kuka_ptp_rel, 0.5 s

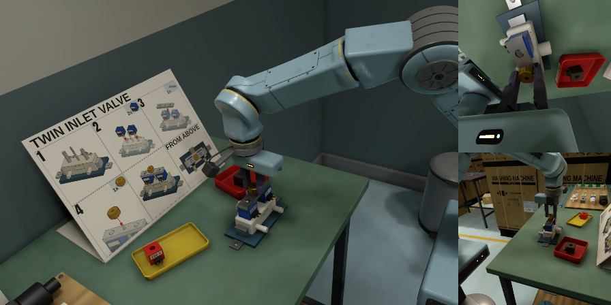R joints -54 37 -40 87 4 77 81, 539 270 104, 0 1 -100, 100 -6 0, 24. Torso joints 445. Base. Camera 160 803 603, 53 -66 -53, -82 -57 -11

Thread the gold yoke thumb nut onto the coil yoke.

PTP_REL {A1 -10.25, A2 6.25, A3 -20.04, A4 2.99, A5 11.21, A6 6.27, A7 49.78}
GRIP(14.4)
